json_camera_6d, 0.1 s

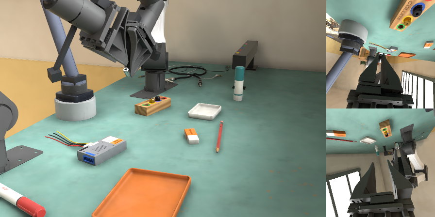R -98 -106 802, 61 30 73, -68 -27 68, 36. L -81 -91 919, -38 85 -35, 85 18 -49, 11. Camera 313, 0 -95 -32
{"right": {"position": [-0.098, -0.106, 0.802], "rotation": [-0.402, 0.915, -0.040, -0.681, -0.270, 0.681], "gripper": 0.036}, "left": {"position": [-0.081, -0.091, 0.919], "rotation": [0.350, 0.489, 0.799, 0.854, 0.183, -0.486], "gripper": 0.011}}

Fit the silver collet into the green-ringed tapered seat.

{"right": {"position": [-0.100, -0.108, 0.807], "rotation": [-0.395, 0.917, -0.049, -0.689, -0.261, 0.676], "gripper": 0.036}, "left": {"position": [-0.081, -0.091, 0.914], "rotation": [0.325, 0.600, 0.731, 0.821, 0.205, -0.534], "gripper": 0.001}}
